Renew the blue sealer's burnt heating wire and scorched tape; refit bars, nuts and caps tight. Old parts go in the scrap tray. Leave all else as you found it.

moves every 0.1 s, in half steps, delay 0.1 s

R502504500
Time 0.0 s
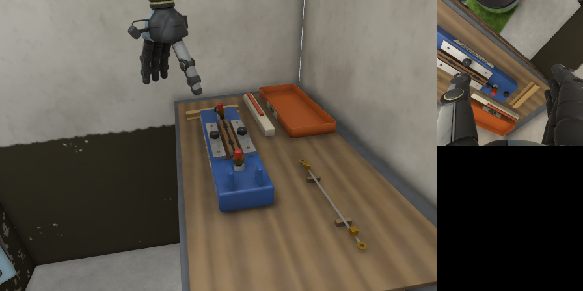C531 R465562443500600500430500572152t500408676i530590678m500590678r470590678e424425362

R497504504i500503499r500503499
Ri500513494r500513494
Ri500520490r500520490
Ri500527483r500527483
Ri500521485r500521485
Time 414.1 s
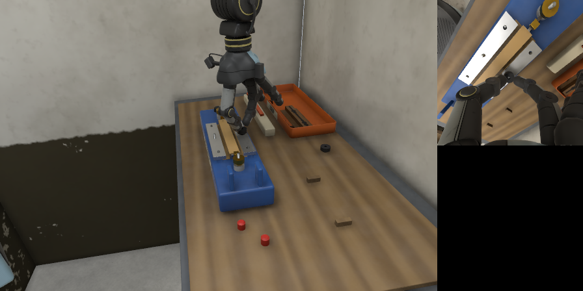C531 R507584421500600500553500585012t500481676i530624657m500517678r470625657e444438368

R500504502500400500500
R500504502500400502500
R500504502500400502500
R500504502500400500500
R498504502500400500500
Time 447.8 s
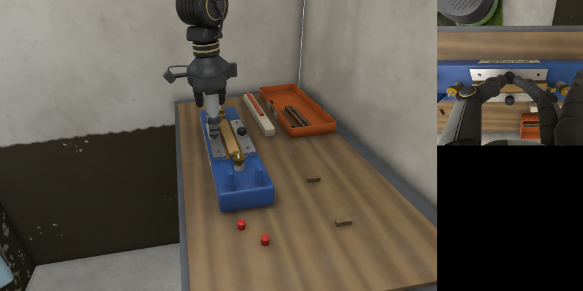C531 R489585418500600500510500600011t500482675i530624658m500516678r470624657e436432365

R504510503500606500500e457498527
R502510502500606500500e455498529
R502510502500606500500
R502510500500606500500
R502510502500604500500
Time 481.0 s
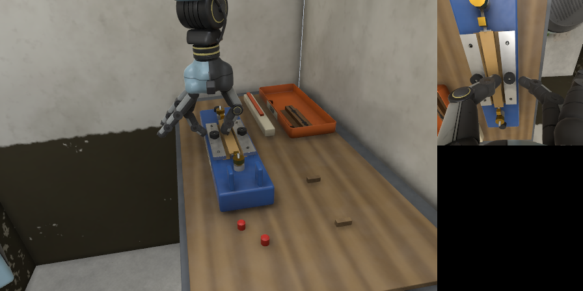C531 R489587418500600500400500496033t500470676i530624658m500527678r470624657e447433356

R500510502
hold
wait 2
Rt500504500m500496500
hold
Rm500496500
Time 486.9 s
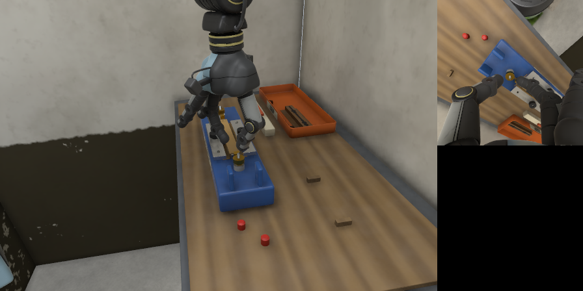C531 R502575377500600500422500563025t500474676i530623658m500523678r470620661e437422339

R538502395500456500500r500503497e502488441
R535510396500456502500
R535522400498458500500i500503497r500505496
R531548412498462500500r500505496
R521578435498472500500
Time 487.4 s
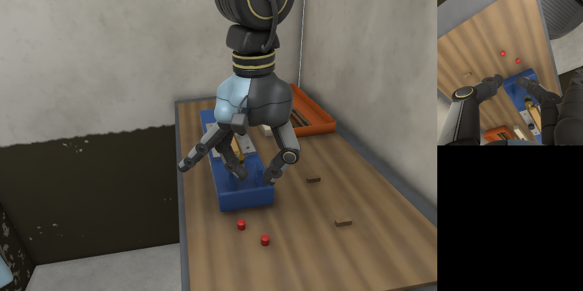C531 R510580350500600501404499528025t500474676i530622659m500523678r470622659e443422326

R514590462498484500500
R507576485
R502548498
R500522502
hold
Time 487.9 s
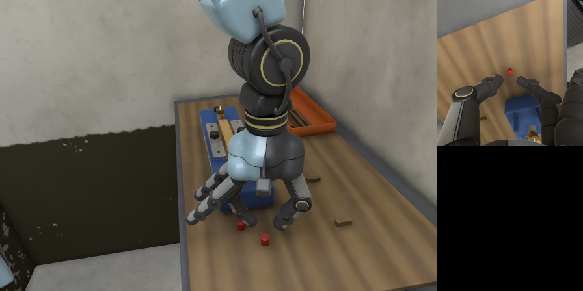C531 R512595344500600500402500521025t500474676i530622659m500523678r470624657e456429327

hold
hold
hold
R499520504
R499534504500498500500
R501540504
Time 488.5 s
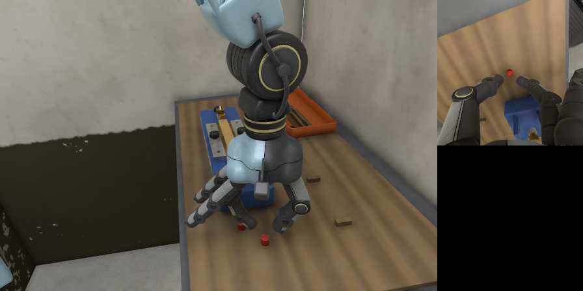C531 R512598345500600500402500521025t500474676i530622659m500523678r470624657e458431328

R502536502
R500532502
R502528502
hold
R502508502
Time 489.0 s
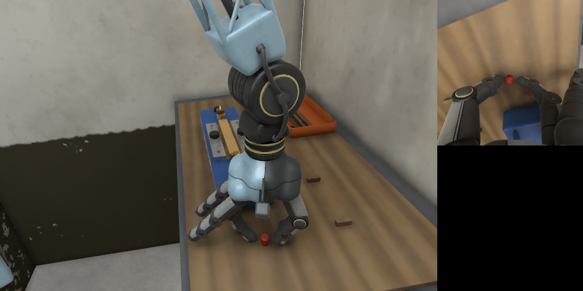C531 R512605345500600500402500521025t500475676i530622659m500523678r470624657e463434329

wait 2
Rt500504500i500502498m500496500
Rt500505500m500495500
hold
Rt500506499i500503497m500494499
Rt500506499m500493499
Rt500506500m500494500
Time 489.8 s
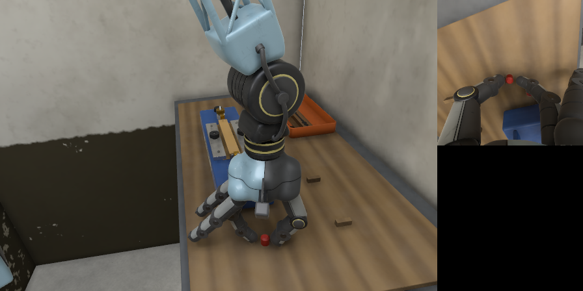C531 R512605345500600500402500521018t500478676i530621660m500519678r470624657e463434329

Rm500495500
Rt500501499m500499499
Rt500505498i500503498m500494497r500499501
Rt500509496i500499501m500489495r500495504
Rt500511496i500494505m500487495r500492507
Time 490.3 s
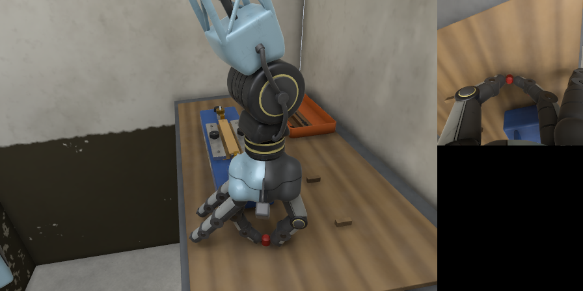C531 R512605345501600500402501521013t500479676i530622660m500515677r470624658e463434329

Ri500492506r500493506
R498496502i500491507r500492506
R498480502i500493505r500491506
R500450502i500492505r500493505
R502420502i500495503r500492505e427450478
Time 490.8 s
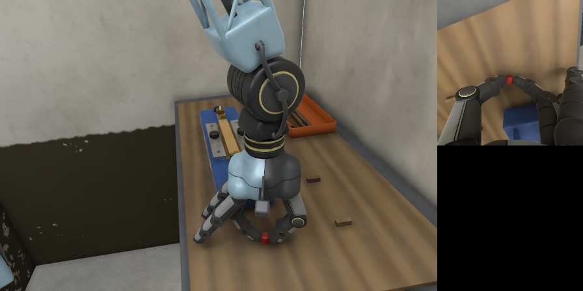C531 R512602345500600500402500520011t500481676i530611668m500515677r470611668e459431328

R500400510i500495503r500492505
R495396528i500494503r500495503
R489414555500502502500r500496502
R484446586500504502500
R478478610i500495502r500497501
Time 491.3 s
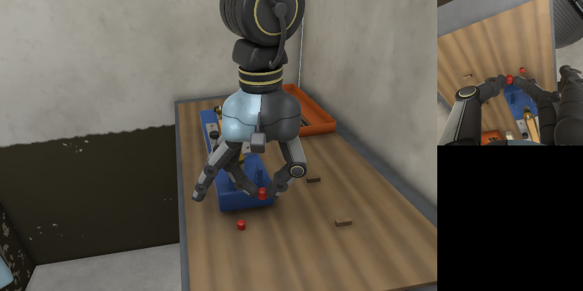C531 R510577352500600500402500521011t500481676i530601673m500515677r470602673e441421327

R474496619500502500500i500495502r500497501
R475504615500504500500i500495502r500496502
R476508610r500496502
R481516588
R490530551
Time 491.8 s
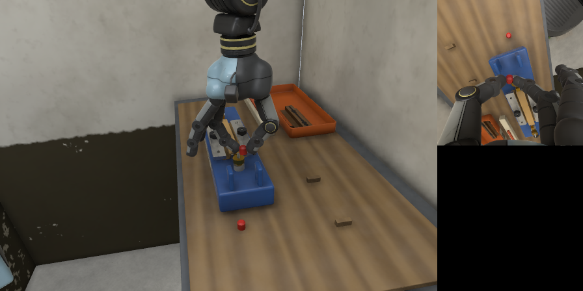C531 R504576381500600500403500524011t500481676i530595676m500515677r470597676e441424339

R497530520
R501518504
R502506502
hold
hold
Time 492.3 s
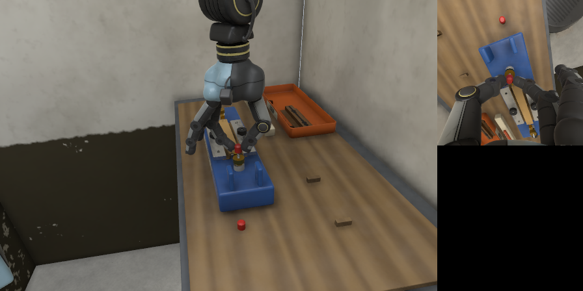C531 R503580386500600500403500524011t500481676i530595676m500515677r470596676e443426341

hold
R500506502
R500510502
R502512502
R502512502
R502514502
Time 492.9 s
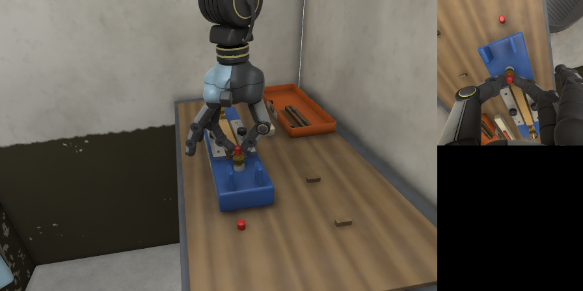C531 R503581386500600500403500524011t500481676i530595676m500515677r470596676e444426342

R502514502
R502510500
hold
hold
hold
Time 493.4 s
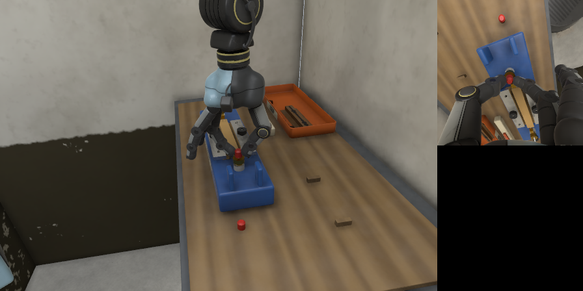C531 R503583386500600500403500524011t500481676i530595676m500515677r470596676e445427342

R502504502t500505499m500493498
Rt500499500m500499500
Rm500501500
hold
Rt500499500m500501500
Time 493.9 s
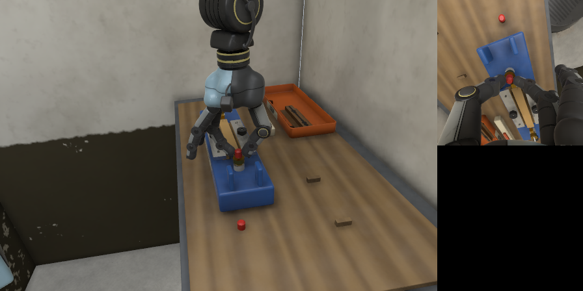C531 R503583386500600500403500524014t500479676i530595676m500517678r470596676e445427342

hold
Rt500497500m500502500
Rm500502499
Rt500499500i500504498r500504498
Ri500515492m500502500r500516491
Ri500520488r500521487
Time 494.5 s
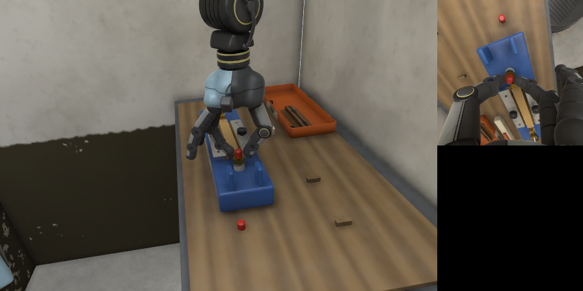C531 R503583386500600500403500524019t500477676i530597675m500519677r470598675e445427342

Ri500519488m500502501r500519487
Ri500515489r500513490
Ri500510493r500508493
R502498502r500505496
R500490502i500503498
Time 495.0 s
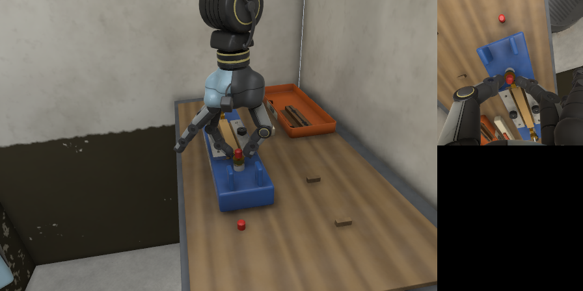C531 R503583386500600500403500524020t500477676i530623659m500521678r470622659e445427342

R500482502r500502499
R502478502
R502484502
R502494502i500502498
Ri500502498r500501499
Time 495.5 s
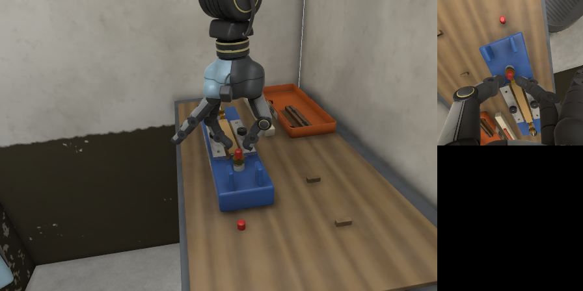C531 R503578386500600500403500524020t500477676i530623659m500521678r470624658e442425340

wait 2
Rt500504500i500502498m500496500
Rt500505500m500495500
Rt500505500m500495500
R502504500t500505500m500495500
Rt500505500m500495500
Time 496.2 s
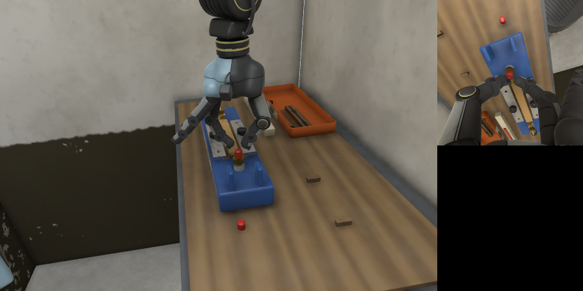C531 R503578386500600500403500524011t500482676i530622659m500516678r470623658e442425340

Rt500505500m500495500
R500504502t500505500m500495500
Rt500505500m500495500
Rt500501499m500498499
R502504502t500509496i500501499m500486494r500499500
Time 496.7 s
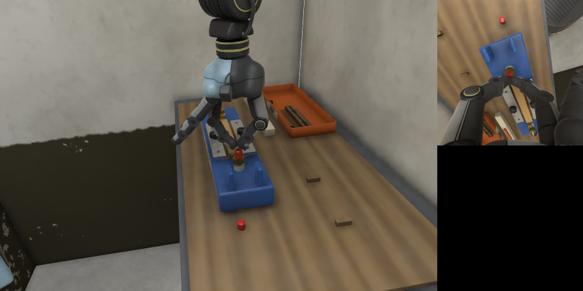C531 R503578386500600500403500524000t500488676i530622659m500509679r470623658e442425340

Rt500520490i500498502m500470483r500497503
R502506502t500523488i500492506m500466479r500492507
R502510502t500516492i500489508m500475486r500489508
R502516502t500510495i500489508m500483492r500491507
R502520500t500503498i500489507m500493497r500492505e493498505
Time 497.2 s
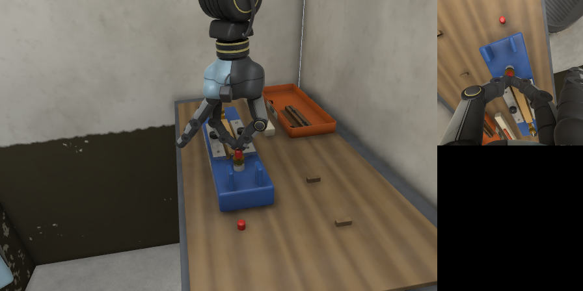C531 R503579386500600500403500524000t500490675i530608670m500507677r470612667e443425341

R502524500t500499499i500498501m500499499r500492505e497500506
R502530500t500502499i500507495m500494497r500499500
R500534500i500515490r500503498
R500524500i500516489r500506496
R500504500i500514490r500507495
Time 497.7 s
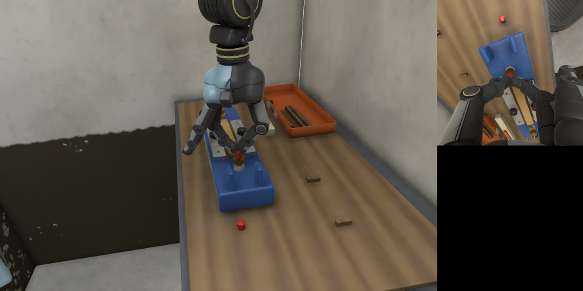C531 R503581386501600501403501524000t500490673i530607671m500510677r470608670e444426342

R500486502i500510493r500506495
R500468502t500503500m500492498r500505496
R500468502t500504499i500504497m500492498r500504497
R500484500t500506499m500490497r500502499
Rt500507498i500501499m500489496
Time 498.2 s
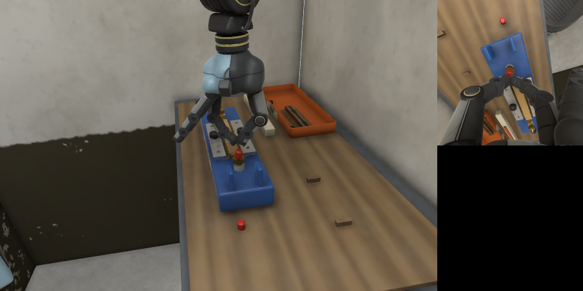C531 R502575385500600500403500524000t500489675i530619662m500508678r470616664e440424340

Rm500489495r500499501
Rt500508497i500499500m500487494r500498501
Rt500509496i500498502m500486493r500498501
Rt500506497i500493505m500490495r500493505 B500500500
R502504502t500502498i500495504m500494497r500497503
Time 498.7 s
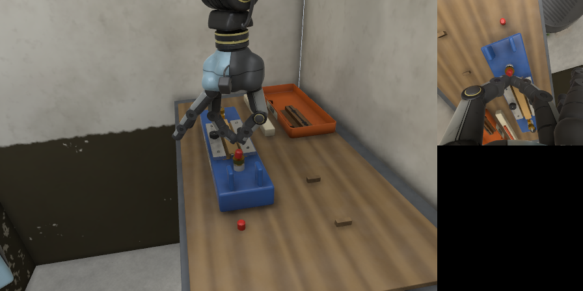C531 R503575385500600500403500524000t500490675i530617663m500508678r470613666e440424340

R502506502t500493499i500503497m500505499r500504497
R501508504t500485500i500512490m500515500r500512491
R501510504t500485501i500511491m500516501r500511491
R502510500r500508493
R502508500i500507494
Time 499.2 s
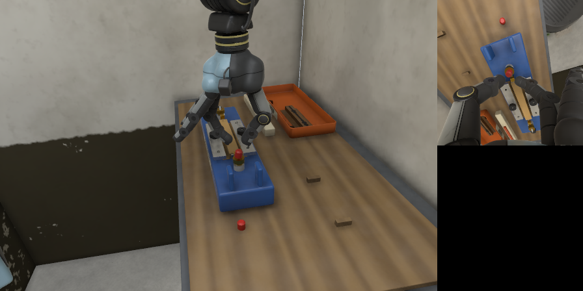C531 R503576386500600500403500524024t500475676i530618663m500523678r470623658e441424340

R502508502t500498500i500507494
R500508502i500505496
R502510502t500501500i500503497
R502510502m500499500
R502516502
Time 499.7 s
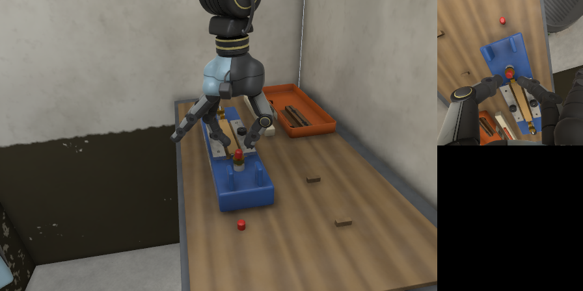C531 R503578386500600500403500524027t500474676i530624658m500524678r470625657e442425341

R502526502i500501499
R502532502
R502534502
R500524502
hold
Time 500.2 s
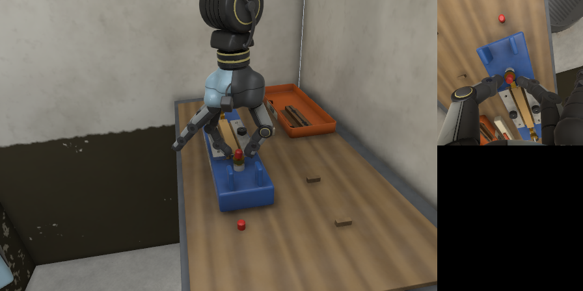C531 R503584386500600500403500524026t500474676i530624657m500523678r470625657e446427343

hold
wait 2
Rt500502500m500497500
Rt500505500m500495500
Rm500494500
Rt500505500m500494500
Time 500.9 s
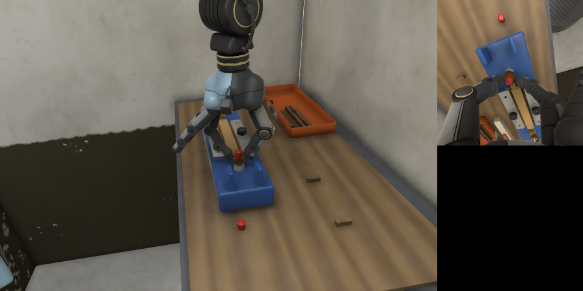C531 R503584386500600500403500524020t500477676i530624657m500520678r470625657e446427343

Rt500505500m500494500
Rt500505500m500494500
Rt500502499m500496498r500499501
Rt500505498i500496504m500491496r500495504
Rt500508496i500493506m500485493r500493506
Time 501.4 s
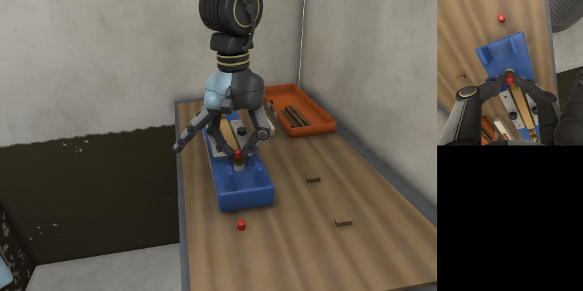C531 R503584386500600500403500524012t500480676i530624657m500516679r470624657e446427343

Rt500509496i500493506r500492506
Rt500509496i500492506m500485494r500492506
R502500502t500509497i500492506r500492506
R502496500i500492506r500492505
Ri500492505r500492505
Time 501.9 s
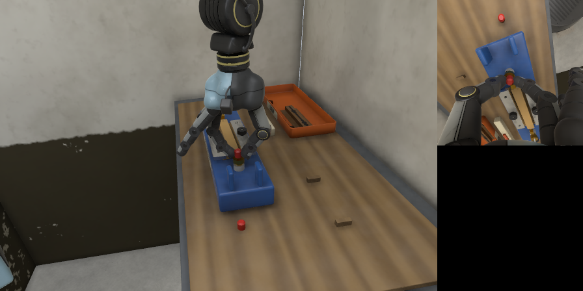C531 R503584386500600500403500524010t500481675i530613666m500515678r470612667e445427343

Ri500492505r500492505
Ri500493504r500492505
Ri500493504r500492504
Rt500514494i500497502m500478490r500494503
Rt500524489i500499500m500464480r500499501
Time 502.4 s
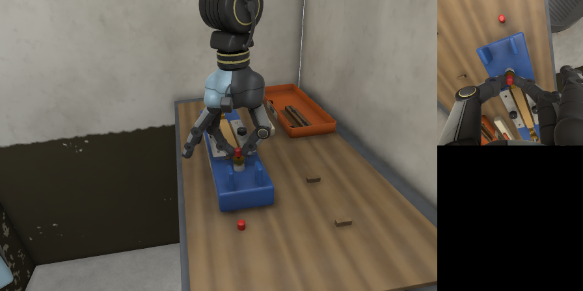C531 R503583386500600500403500524010t500481675i530602673m500515678r470600674e445427343

R502504502t500532483i500499500m500454470r500499501
R502510502r500498501
R502516502i500496502m500454470r500496501
R500520502t500530484i500495502r500497501
R502522502r500498501
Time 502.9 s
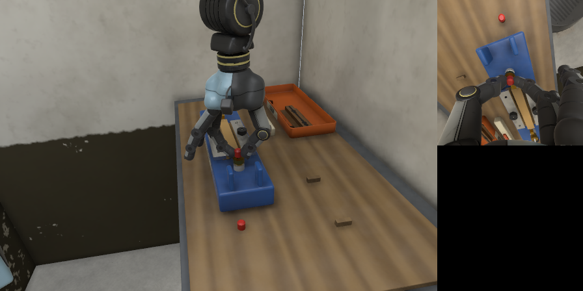C531 R503584386500600500403500524008t500483675i530599675m500514677r470596675e446427343

R502528502
R502532502
R502532502
hold
hold
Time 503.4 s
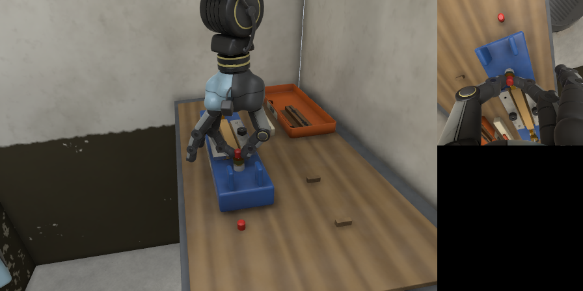C531 R503585386499600501403499524008t500482675i530595676m500514676r470595676e447428343

R502524502
R502516502
R502510502
R502504502
hold
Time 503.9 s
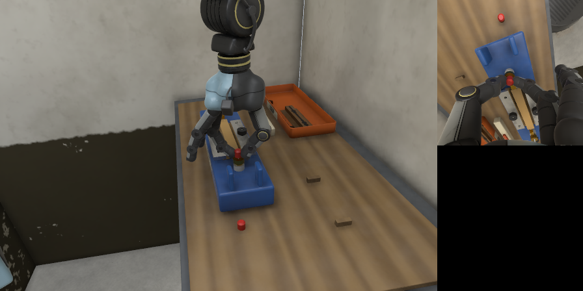C531 R503585386499600500403499524008t500482675i530595676m500514676r470595676e446428343

hold
Rt500523489i500499500m500464480
Rt500508497i500499500m500487495
Rt500499500i500501500m500500501
Ri500501500m500501500
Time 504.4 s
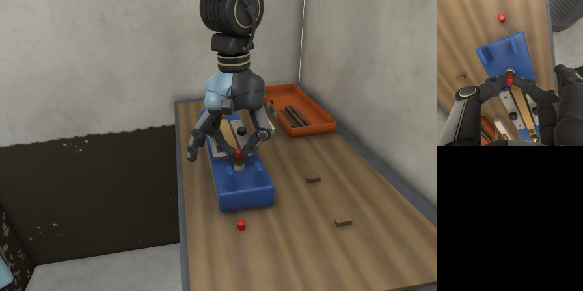C531 R503584386500600500403500524010t500480675i530595676m500514677r470595676e446427343

hold
Rt500500499m500500499
Rt500499499m500501499
hold
Rt500499500
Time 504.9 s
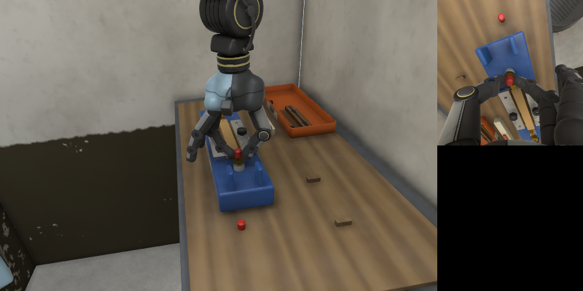C531 R503585386500600500403500524015t500479675i530596676m500517677r470595676e446428343

hold
hold
hold
R502502500
R502496500t500500501i500514492m500502501r500514492
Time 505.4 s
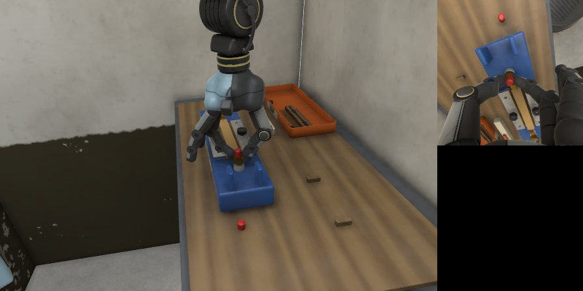C531 R503585386500600500403500524015t500479675i530596676m500517676r470595676e446427343

R500488502t500499501i500520489m500503501r500517491
R500484502t500499501i500520488m500503501r500517490
R502482502i500515489m500502501r500515490
R504480503t500499500i500509492r500513490
R502482502i500506494
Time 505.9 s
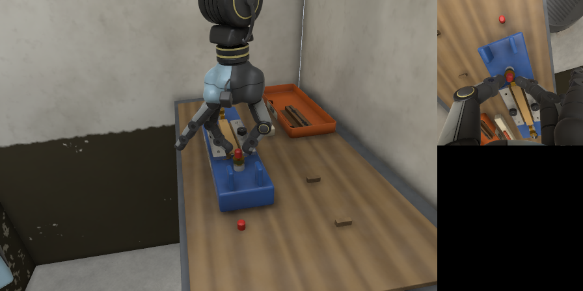C531 R503580386500600500403500524020t500478676i530621660m500521678r470619662e443425341

R500490502i500504497r500505496
hold
Rr500501499
hold
Rt500501500m500499500
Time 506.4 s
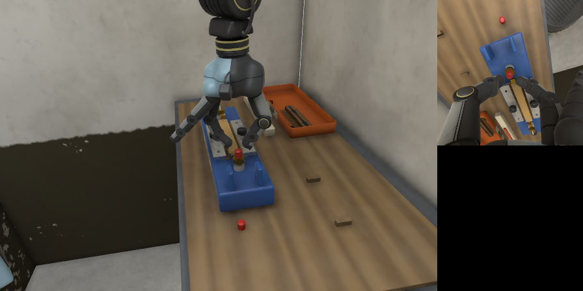C531 R503578386500600500403500524020t500477676i530625657m500521678r470623659e442425340

R504504501501500504500t500504500m500495500
R504504501503500509500
R504506501502500511500t500504500m500495500
R504506503502500512500t500504500m500495500
R504504503502500512500t500504500m500495500
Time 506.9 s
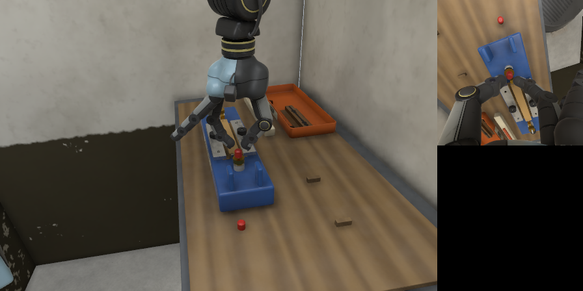C531 R503578386493600502403493524010t500482676i530624657m500515678r470621660e446426339

R504504501502500511500t500504500m500495500
Rt500504500m500495500
Rt500504500m500495500
Rt500504500
Rt500504500
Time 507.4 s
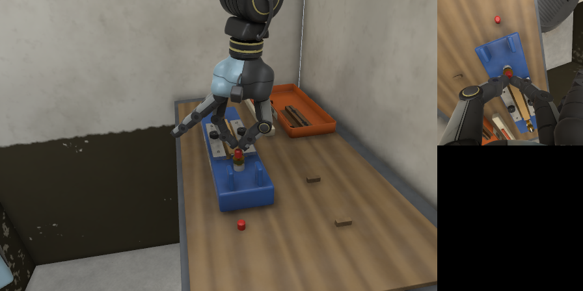C531 R503578386488599503404488524000t500487676i530624657m500508679r470621660e449427338

R502506502t500501500m500498499
R500512502t500503499i500498502m500494498r500501499
R500518502i500496504r500499501
R500522502i500495505m500494498r500498502
R500524502t500504498m500491496
R500530502i500498501
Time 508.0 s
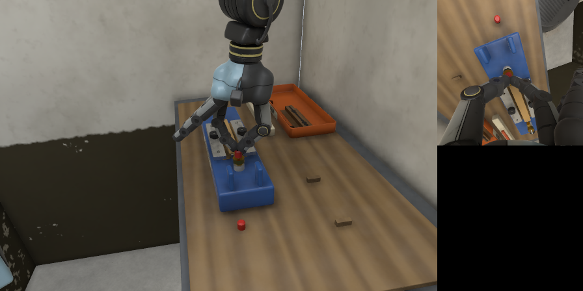C531 R503580386488599503404488524000t500489675i530620661m500508678r470619662e450428339

R500534502500500502500i500500499r500501499
R498534502
hold
Ri500506495r500499500
hold
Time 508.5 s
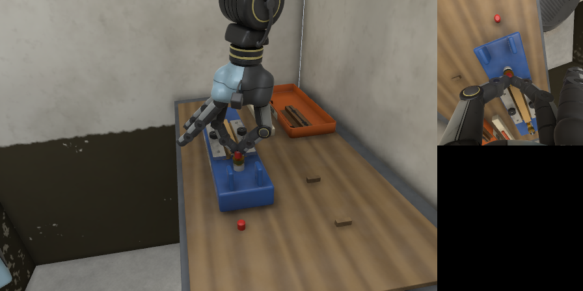C531 R503581386488599503404488524000t500489674i530614666m500509677r470619662e451429339

R498528502r500498501
R498518502
R500504502
R500492502498500498500
R500484502497500493500
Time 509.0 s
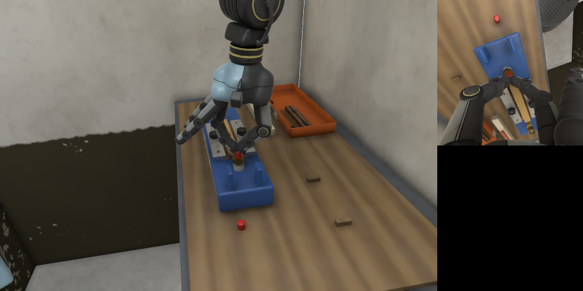C531 R503580386488599503404488524000t500488675i530616664m500507678r470617662e449428338

R500480502498500489500
R500484502496500487500t500505498m500491496r500499501
R500488502496500487500t500506498i500503497m500489496
R500494502t500507498m500488495r500498502
Rt500507497i500503498m500487494
